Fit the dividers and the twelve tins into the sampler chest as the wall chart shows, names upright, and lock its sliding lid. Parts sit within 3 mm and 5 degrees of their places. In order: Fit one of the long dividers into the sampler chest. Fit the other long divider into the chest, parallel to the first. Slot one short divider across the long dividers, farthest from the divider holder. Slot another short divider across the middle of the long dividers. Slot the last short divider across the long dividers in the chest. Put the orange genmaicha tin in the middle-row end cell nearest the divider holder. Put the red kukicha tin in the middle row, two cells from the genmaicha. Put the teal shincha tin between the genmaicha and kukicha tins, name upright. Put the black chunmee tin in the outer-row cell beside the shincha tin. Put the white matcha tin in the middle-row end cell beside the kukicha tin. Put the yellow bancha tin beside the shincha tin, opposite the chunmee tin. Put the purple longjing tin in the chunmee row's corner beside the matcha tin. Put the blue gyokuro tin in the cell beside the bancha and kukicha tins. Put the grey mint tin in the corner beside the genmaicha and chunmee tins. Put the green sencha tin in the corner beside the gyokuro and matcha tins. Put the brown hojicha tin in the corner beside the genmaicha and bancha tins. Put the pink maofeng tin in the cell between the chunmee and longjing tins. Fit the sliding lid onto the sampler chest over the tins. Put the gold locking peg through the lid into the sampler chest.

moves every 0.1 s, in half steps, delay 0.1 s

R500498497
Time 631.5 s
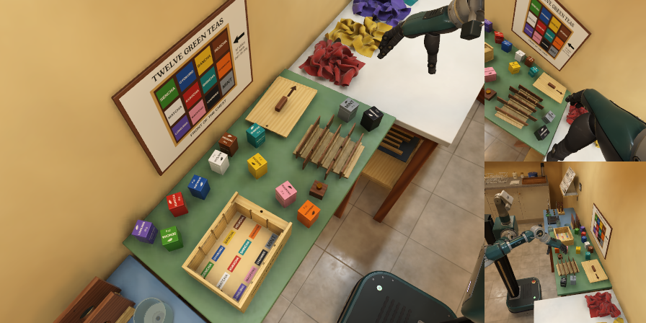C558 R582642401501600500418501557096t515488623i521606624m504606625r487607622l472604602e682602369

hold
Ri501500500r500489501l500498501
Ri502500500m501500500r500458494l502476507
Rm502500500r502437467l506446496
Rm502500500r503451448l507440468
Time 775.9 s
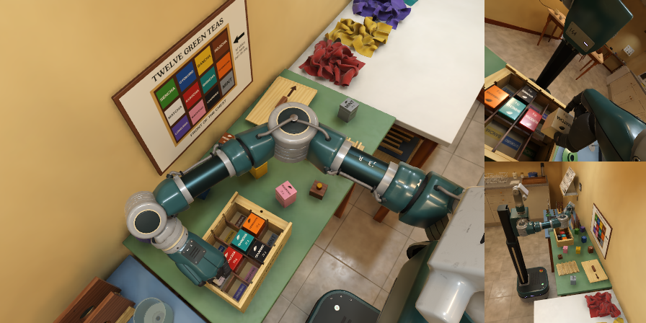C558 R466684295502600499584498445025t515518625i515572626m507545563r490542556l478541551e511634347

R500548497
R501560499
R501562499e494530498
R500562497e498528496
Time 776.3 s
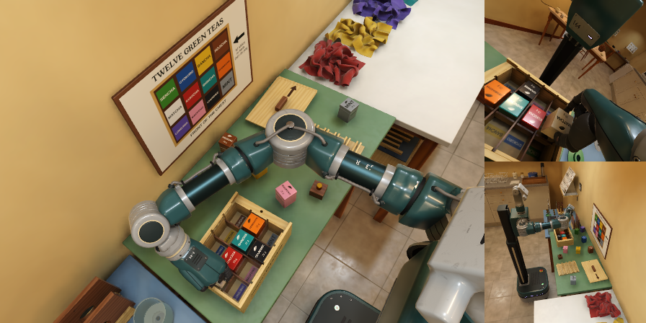C558 R466693295502600502584499445025t515518625i515572626m507545563r490542556l478541551e510639346

R500556497t500510498i501491498r500501500
R501542496t500503500i500497500
R501522499t500499500i500501500r500499500
R501508499t500499500i500501500r500499500
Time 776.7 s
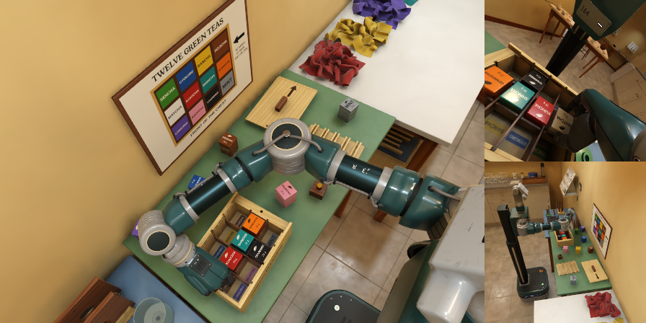C558 R466704295502600502584499445026t515518624i514573626m507545563r490542556l478541551e509644345

R501502499t500498500i500502500
Rt500498500i500502500
Rt500495500i500506500m500500502r500500501l500499501
Rt500495500i500507500m500499506r500498503l501498503
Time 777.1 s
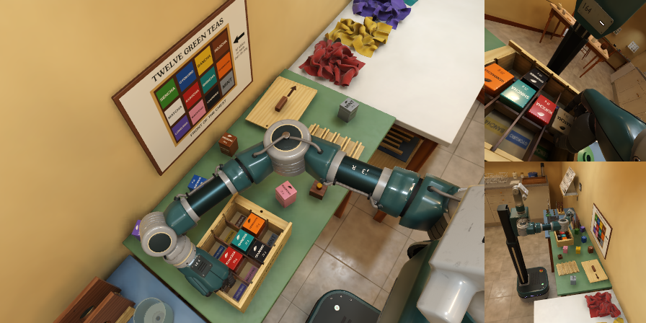C558 R466705295502600502584499445030t515515625i514576626m507545563r490541556l478541551e509645345

Rt500497500r500499506l501499505
Ri501502500m499500506r500500504
R501492499m499500505r500500502l500500502
R501478499m500500504r500500502l500500502
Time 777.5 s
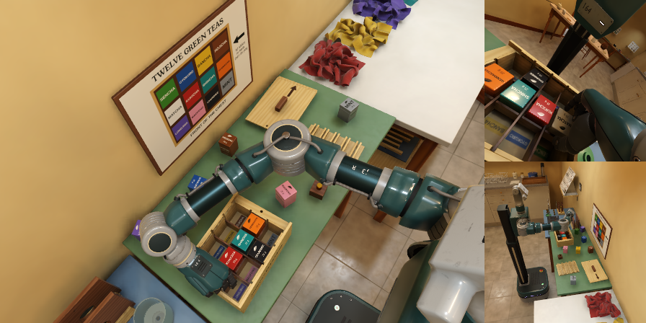C558 R466705295502600502584499445036t515511625i515582626m506544570r490540561l479540556e509645345

R501460499m500500503
R503446500r500500502l500500502e500470503
R505454510r500500502l500500502
R510474525500504500500r500500502
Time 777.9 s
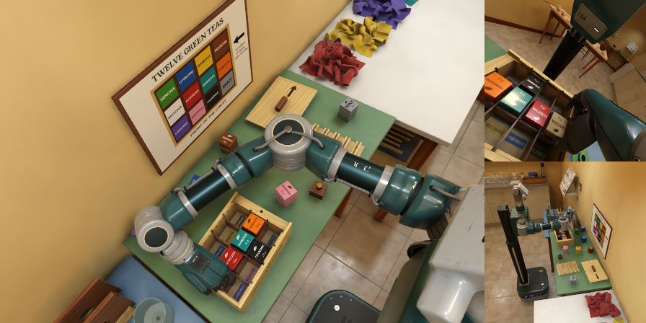C558 R466697295502600502584499445036t515511625i515582626m506544574r490540564l478539558e510641346

R517494556500508500500r500500502l501500501
R528498589500512500500
R536500615500514500500
R542500631499516501500
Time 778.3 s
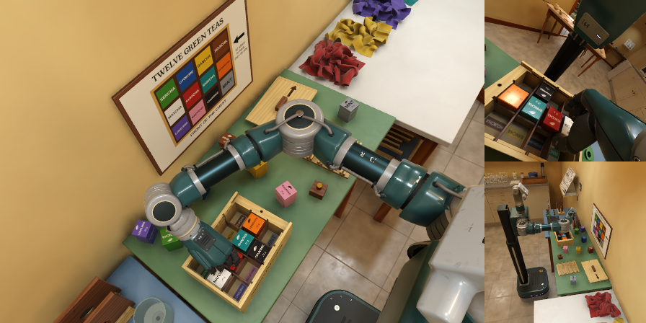C558 R470695308502600501580499440036t515511625i515582626m506544574r490540566l479539559e516640354

R543500638499516501500
R543500641499516499500
R543498638499516499500
R540500638500518500500
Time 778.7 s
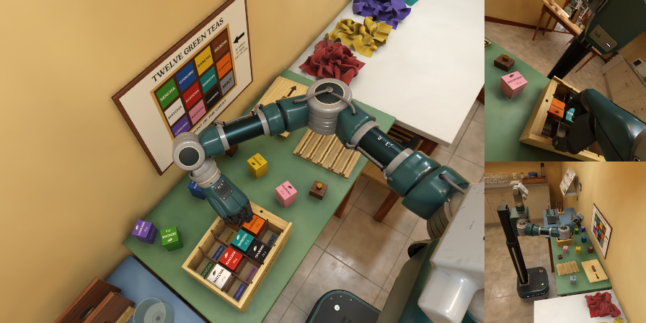C558 R478695337502600499573498432036t515511625i515582626m506544574r490540566l479539559e532642369

R542500636500518500500
R542500634500516500500
R538506620500514500500
R531516597500512500500
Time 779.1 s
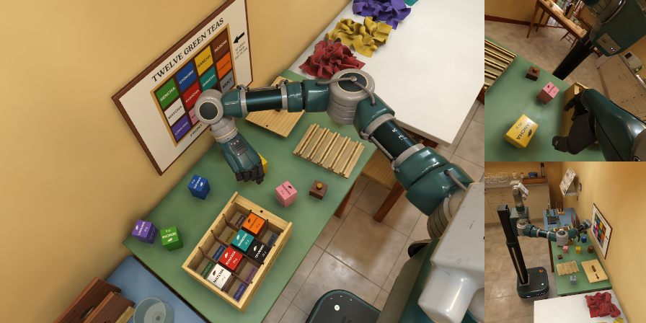C558 R487696364501600498564498423036t515511625i515582626m506544574r490540566l479539559e546643377

R519522565501508499500e506476505
R511524536e499474499
R504514514503502500500
R503510500
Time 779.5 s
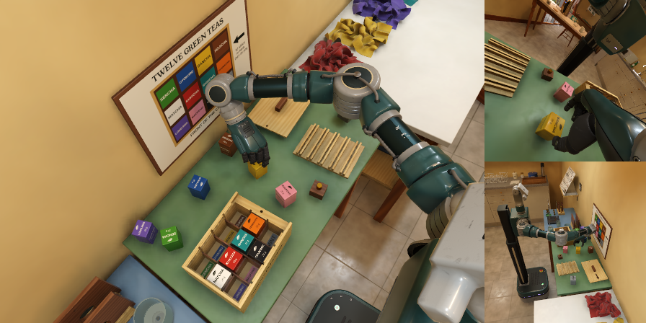C558 R490700377502600498561497420036t515511625i515582626m506544574r490540566l479539559e549640378

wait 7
R500498497
hold
hold
hold
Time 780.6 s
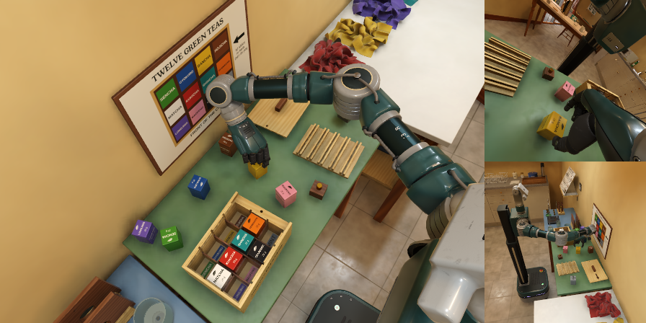C558 R490701377501600498560498420036t515511625i515582626m506544574r490540566l479539559e549641378

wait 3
R501504496
R501510496
R503524497
R501532499t500502500i500498500
R500530497t500504500i500496500
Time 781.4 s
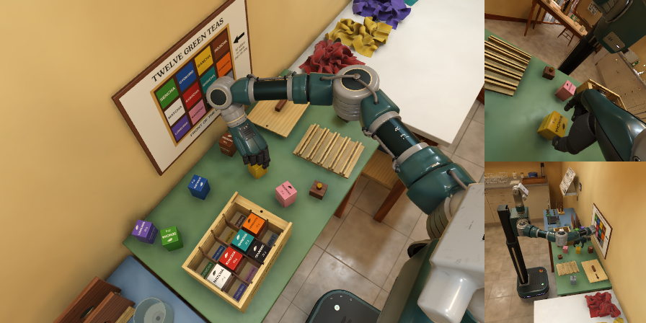C558 R490703377502600498560498420036t515511625i515582626m506544574r490540566l479539559e549642378

R500518497t500504500i500495500
Rt500504500i500495500
Rt500504500i500494500
Rt500504500i500494500
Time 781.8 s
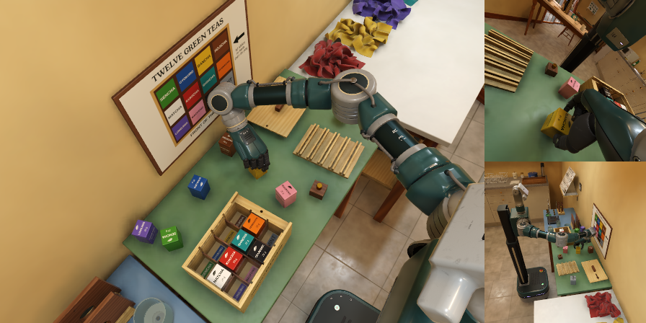C558 R490708377502600498560498420030t515515625i515577626m506544574r490540566l479539559e548644378

R500500497t500504500i500494500
Rt500502499i500496499
Rt501507499i501493499m500500498r500500499l500500499
Rt501511498i501489497m500500497r500500497l500500497
Rt501512498i501489497m500500497
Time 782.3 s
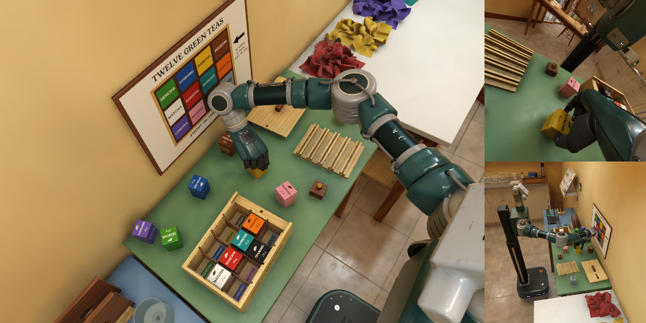C558 R490708377501600498560498420026t515517624i515573626m506544574r490540566l479539559e548644378

Rt501513498i501488497m500500497r500500497l501500497
R500492494500502500500i501488498m500500497r500500497
R499480489500504500500m500500497l501501498
R491454471500516500500m500500497r500500497l500500498
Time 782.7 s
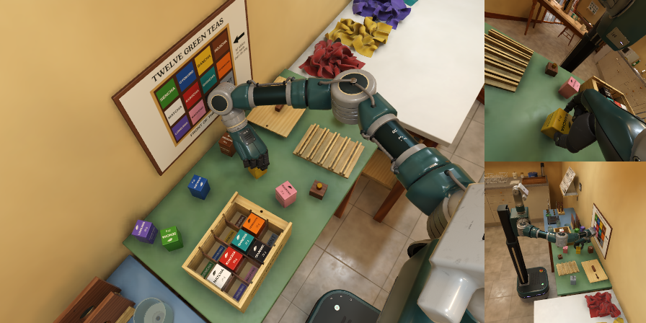C558 R490707377502600498560498420025t515518624i515572625m506544569r490540562l479539555e548644378

R483420447500532500500e516466509
R470398420500552500500m500500497r500501497l500500498
R458394393500568500500
R452416374500580500500t500513498m500500497l500501498e526464507
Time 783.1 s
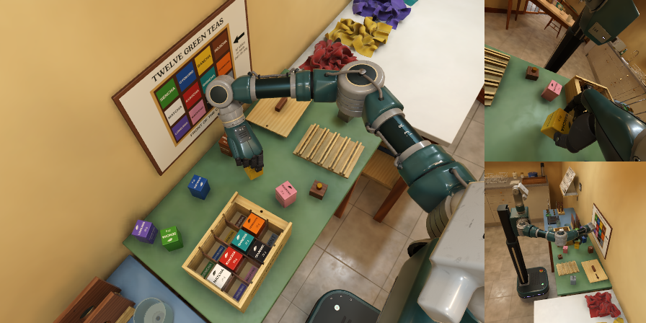C558 R487694368501600499542498409025t515518624i515572625m506544566r490540559l479540553e551638379

R450448367500586500500e529470507
R451476368497588500500m500501498r500501499l500501499e520478505
R450490373496584502500e510480501
R457498389496574502500
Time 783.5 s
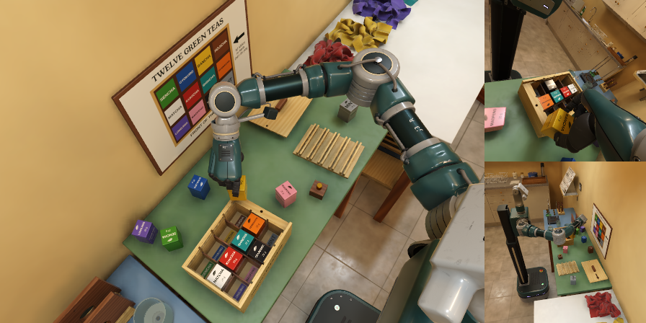C558 R477682343500600499487499401025t515518624i515572625m506544563r490541557l478541551e556632380

R467502411499556501500r499501499l500501500
R480506442499538501500
R490510469499520501500
R497510489
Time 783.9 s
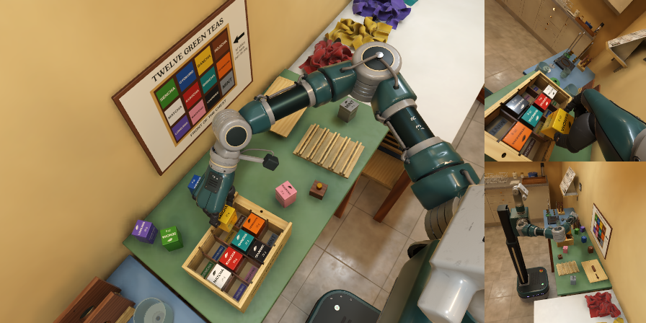C558 R470683325500600499448499414025t515518624i515572625m506545562r490542556l478542551e555628379

R498506496
hold
hold
hold
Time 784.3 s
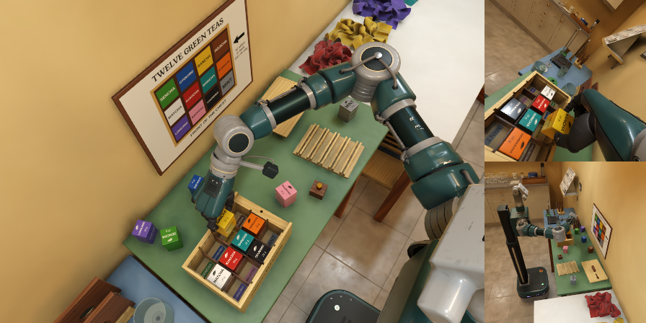C558 R469684324499600498446498416025t515518624i515572625m506545562r490542556l478542551e554628379

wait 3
R500504497503502500500
R500514497504502498500
R501532496
R500550497e496518502
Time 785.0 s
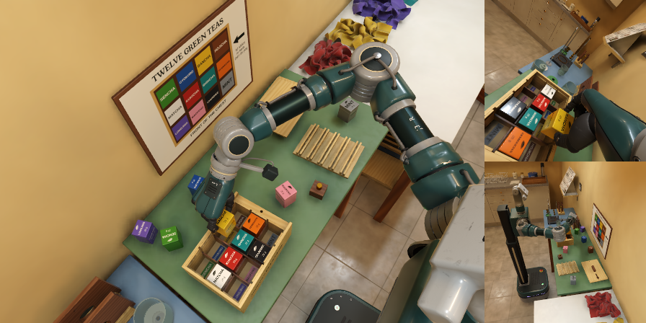C558 R469686324500600499445499417025t515518624i515572625m506545562r490542556l478542551e554628379

R500560497e492524500
R500562497e490524499
R500564497
R501558499t501509499i501491499r500501500
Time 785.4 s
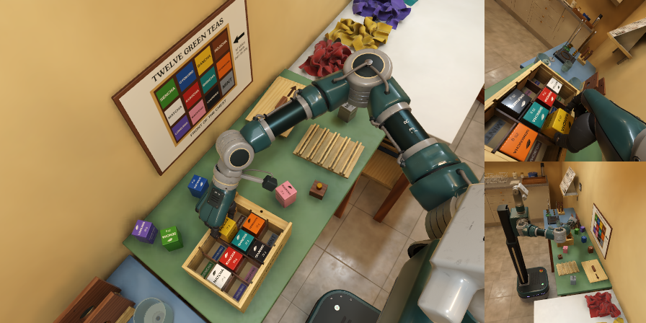C558 R469698323500600499445500416025t515518624i515572625m506545562r490542556l478542551e552632379

R500542497t500503500i500497500r500501500
R500524497t500499500i500501500r500499500
Rt500499500r500499500
Rt500498500i500502500
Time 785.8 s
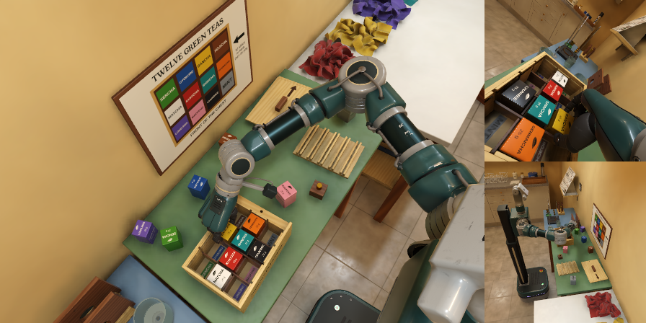C558 R469706324500600499445499416028t514517624i515574626m506545562r490542556l478542551e551637379

Rt500498500i500502500
Rt500495500i500506500m500499502r500500501l500499501
Ri500507500m500499506r500498503l500500503
Rm500498507r500499506l500499504
Rm500499507r500499504l501498506
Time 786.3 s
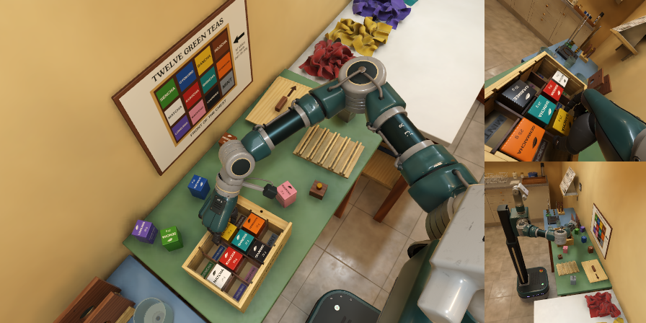C558 R469706324500600499445499416035t514512625i515581626m506544567r490541559l478542553e551637379

R501490499m500500506l501498503
R501478499r500500502l500500502
R500456497t501501500r500500502l500500502
R498440496501502501500r500500502
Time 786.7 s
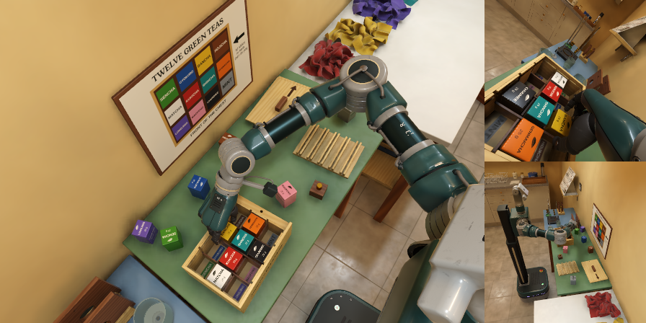C558 R469703324500600499445500416036t514511624i515582626m506543574r490540563l478540558e552636379

R487448496503510500500r500500502e494468495
R469472499506520500500r500500502e477466487
R435492498510538498500e449458473
R399498499514558499500e424440453
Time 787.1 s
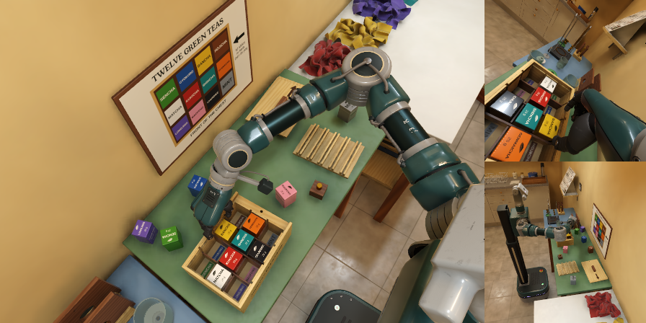C558 R465695324500600502437502422036t515512624i515582626m506543574r490540565l478540559e551630378

R375500499520574502500e396418424
R364500499523582504500e385412398
R360498501525584509500e382446386
R354498501526586513500e383508391
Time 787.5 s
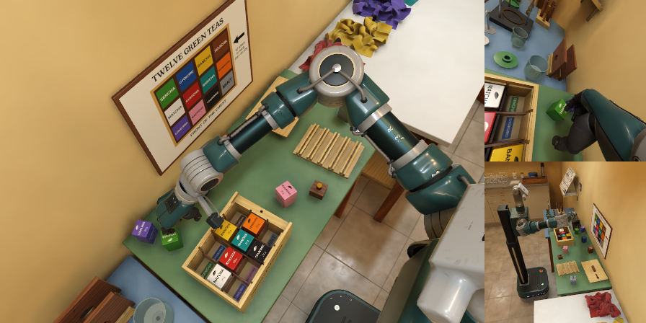C558 R440695325504599515407509463036t515512624i515582626m506543574r490540566l478540559e532616364

R366508503525580517500e394562406
R387520501522568517500e410582412
R422530503518548513500e434578427
R457528500510528509500e461558454
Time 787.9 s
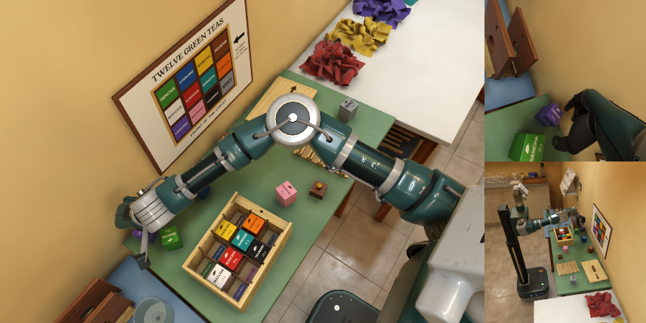C558 R415697327505596528401502514036t515512624i515582626m506543574r490540566l478540559e511622345

R483522501506514505500e480538477
hold
hold
hold
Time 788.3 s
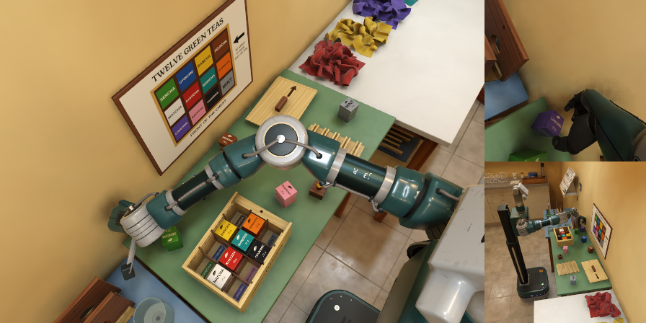C558 R411700327505595531403498523036t515512624i515582626m506543574r490540566l478540559e506630338

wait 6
R501500499
hold
hold
hold
hold
hold
R501504501
R502512504e500524506
R502524507e499538507
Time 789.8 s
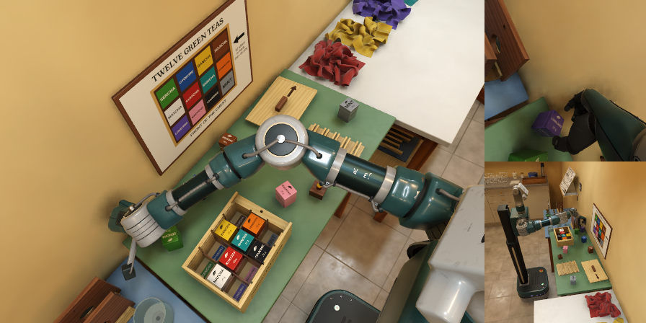C558 R411701327505595531403498523036t515512624i515582626m506543574r490540566l478540559e506631339

R502532504t500502500i500497500e502544507
R501526501t500505500i500495500e502536504
R501516499i500495500e499530501
R501506499t500504500i500495500
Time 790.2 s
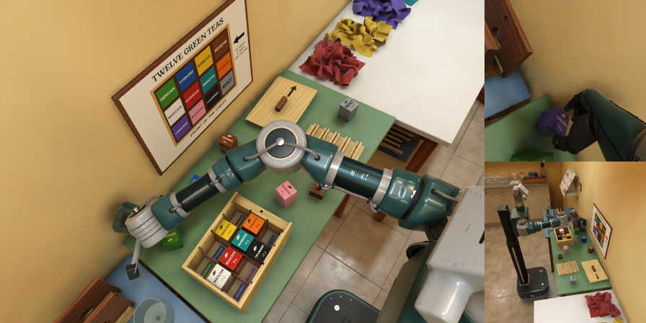C558 R411706328505595531403498523032t515514625i515579626m506543574r490540566l478540559e506638340

Rt500504500i500494500
R501502499500500500500t500504500i500494500
Rt500499500i500498500
Rt500504499i501494499
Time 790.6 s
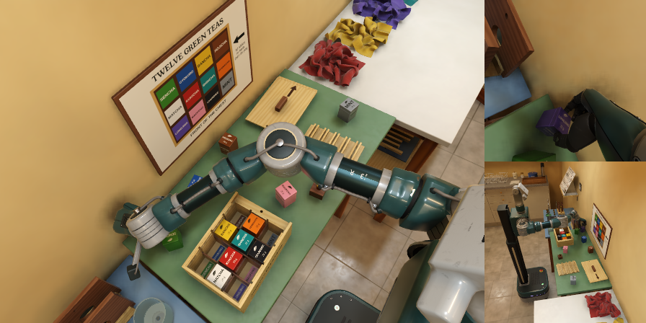C558 R410707328505595531403498523026t515518625i515574626m506543574r490540566l478540559e506639340

Rt500509498i501490498m500500497r500500497l501500498
Rt501513498i502488497
R503498497i501489498m500500497r500500497l501501497
Rt501513498i501488498m500500497r500500497
R501492499m500500497l500500498
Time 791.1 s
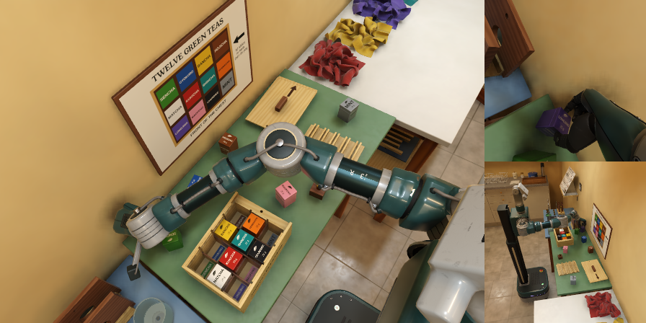C558 R411707328505595531403498523024t515518624i515572625m506543570r490540562l479540556e506639340

R501482499t501512498m500500497r500500497l500500498
R507456495500502500500e503498508
R516422491m500500497r500501497l500501498
R537400477500506500500
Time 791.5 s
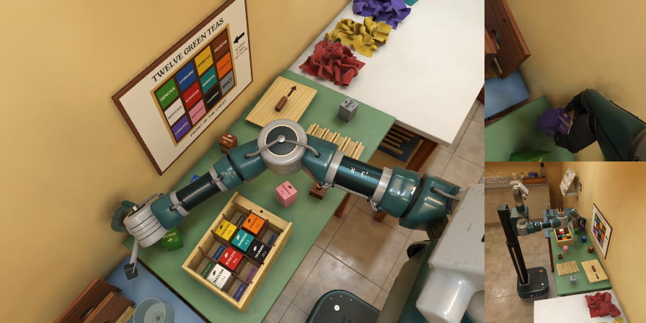C558 R411702328505595530403498523024t515518624i515572626m506543567r490540559l479540554e507638341

R566398459500510500500m500500497r500501498l500501498
R593422438499512499500e524442524
R613456427499516499500e524454521
R626484419500518497500m500502499r500501499l500500499e516468512
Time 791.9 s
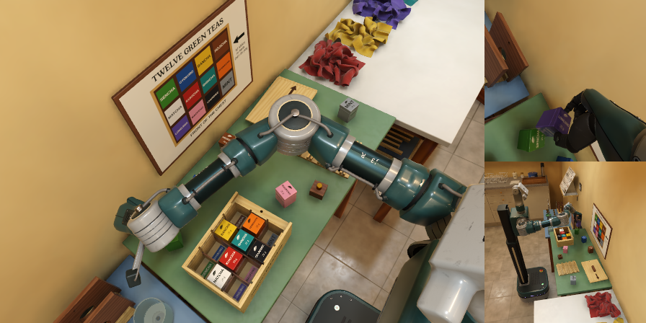C558 R425684319507595530405497530024t515518624i515572626m506543564r490541557l478542552e511628347

R631496416500520497500e507474501
R631500416500520497500e499472489
R631500416500520497500e492472476
R627502418501520496500e484480470
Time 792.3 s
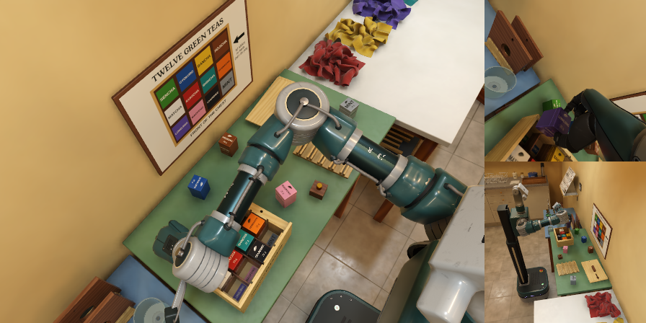C558 R451683303510595528409497542025t515518624i515572626m506545563r490542556l478542551e514621348

R619502424501518496500e481474459
R597502436501516496500e483466456
R568502456501512499500e487482467
R541502475e489506482
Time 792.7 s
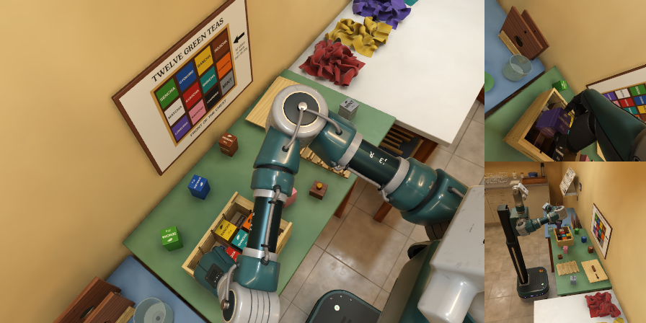C558 R473683290514595527415497552025t515518624i515572626m506545563r490542556l478542551e511616341

R519502488
R507502495500502497500
R503502497
hold
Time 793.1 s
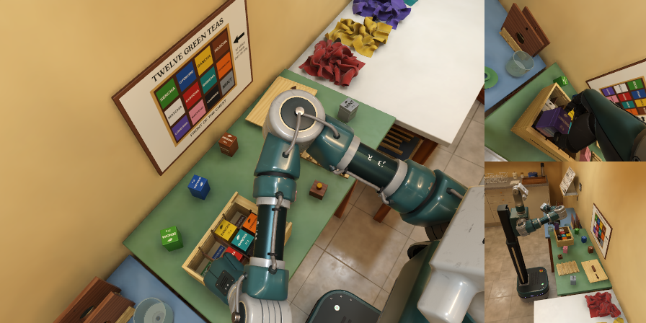C558 R476683288515595527416498554025t515518624i515572626m506545563r490542556l478542551e510616339

hold
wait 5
R501500501
R502500504500500503500e504492504
R502502504e506486502
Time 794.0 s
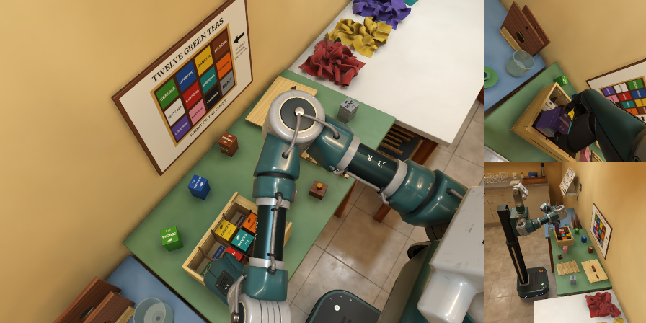C558 R476683288515595527416498554025t515518624i515572626m506545563r490542556l478542551e510616339

R501504501e503490497
R501510499e499504499
R501526499e492532503
R501542499e488558511
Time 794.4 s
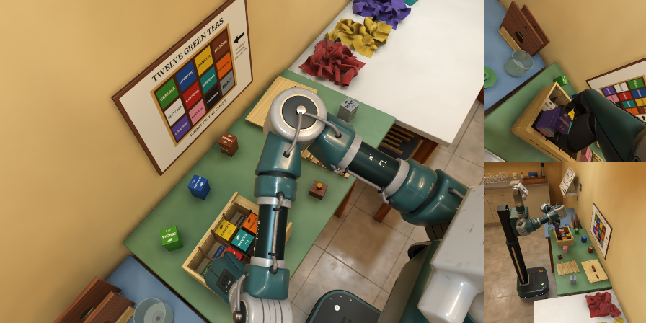C558 R476685289514595527416497554025t515518624i515572626m506545563r490542556l478542551e510615339

R501552499e486572509
R501550499t500509499i501491498r500501500e489570506
R501538499t500503500i500497500e493548502
R500522497t500499500i500501500r500499500e497522503
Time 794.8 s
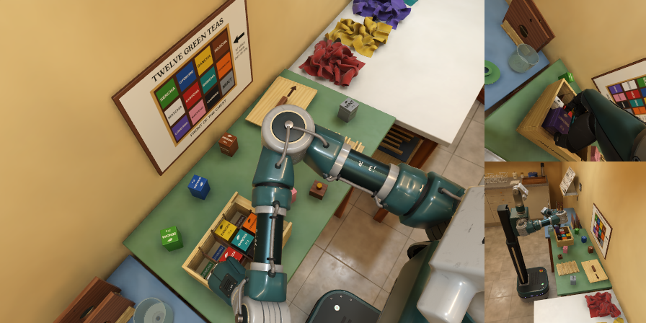C558 R476695289514595527416497554026t515518624i515573625m506545563r490543556l478542551e508627340

R500508497t500499500i500501500r500499500e499508499
Rt500498500i500502500
Rt500498500i500502500
Rt500494500i500507500m500499502r500500501l500499501
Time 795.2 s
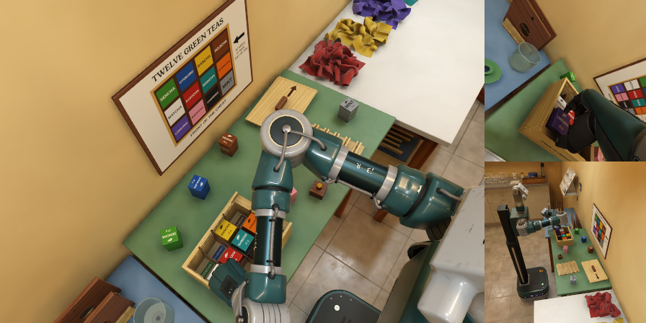C558 R476696288514595527416497554028t515517624i515575626m506545563r490542556l478542551e507630340

Rt501491500m500499505r500498503
Rt501491500m500500506r500499506l501498505
Rt500497500m500500506l501499503
R501492501t500502500m500500505r500500503l501498503
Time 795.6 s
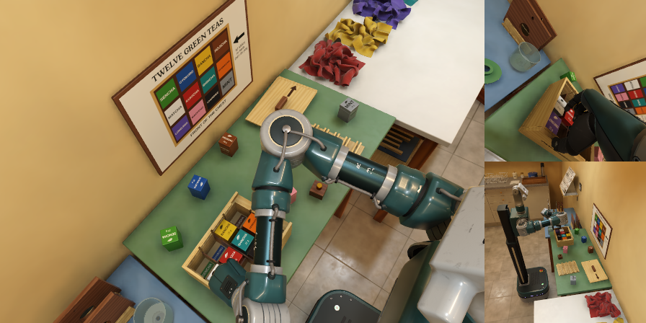C558 R476697289514595527416497554040t515508624i515582626m506545568r490540561l478540554e507630340

R500482503m500499505r500500502l501499503e506474502
R493478520499498501500r500500502e518456519
R484484542496496504500t500501500r500500502e532460539
R470492578490494505500r500500502l500500501e555480573
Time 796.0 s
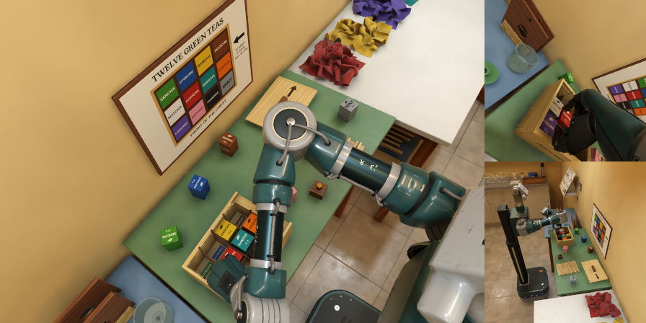C558 R475694291514595527415497553037t515511624i515582626m506544574r490540564l479538558e508626341

R457496609488494505500l500500501e576496598
R448496633486492506500e596518612
R446496642485490508500l500501501e605530607
R444498643484490509500e606530592
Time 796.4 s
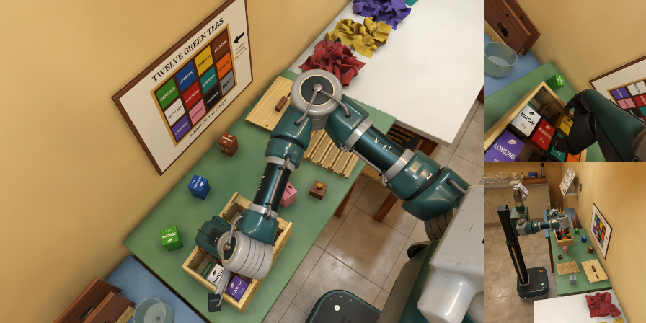C558 R466693313509598519413499549036t515511624i515582626m506544574r491540565l479538559e522624359

R444498643484490509500e595524568
R444500641485490511500e582522552
R446500639485490511500e566524537
R452514623488492511500e545526524
